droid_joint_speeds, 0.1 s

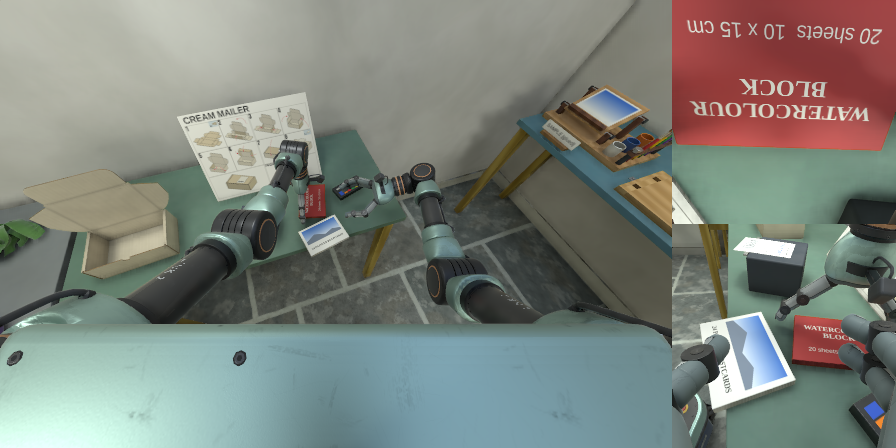R joints 28 2 60 71 -95 -12, 544 -37 124, -9 94 -34, 98 14 12, 79, tips 0 -48 146, 12 48 146, -12 48 147. L joints 47 -11 35 -8 -82 12, 625 121 12, -1 0 -100, -100 -4 1, 126, tips 0 98 129, 12 -97 132, -12 -97 132. Torso joints 766. Base. Head 0 60. Camera 122 0 711, 50 0 -87, 0 -100 0

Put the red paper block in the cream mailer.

[0.00, 0.00, -0.01, 0.01, 0.00, -0.01, 0.37, 0.000, 0.000, 0.000, 0.000, 0.000, 0.000, 0.000, 0.000, 0.000, 0.17, -0.11, -0.32, -0.06, 0.14, 0.14, 0.00, 0.000, 0.000, 0.000, 0.000, 0.000, 0.000, 0.000, 0.000, 0.000, 0.000, 0.000, 0.000, 0.00, 0.00, 0.00]
